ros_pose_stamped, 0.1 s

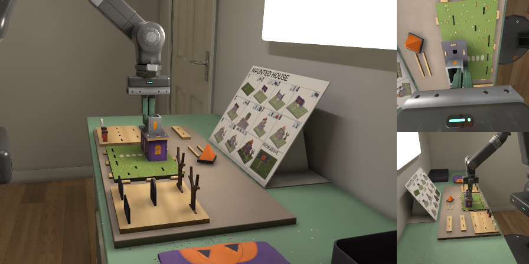R 516 -133 127, 0 0 -100, -99 17 0, 3. Base. Camera 165 -1072 366, 46 85 -26, 88 -47 4
pose: {position: {x: 0.5159, y: -0.1334, z: 0.1274}, orientation: {x: 0.644, y: -0.765, z: 0.001, w: 0.002}}
gripper: {position: 0.0030}
base: {forward: 0.0000, left: 0.0000, turn_left: 0.000}

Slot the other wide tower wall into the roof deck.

pose: {position: {x: 0.5157, y: -0.1337, z: 0.1275}, orientation: {x: 0.644, y: -0.765, z: 0.001, w: 0.001}}
gripper: {position: 0.0160}
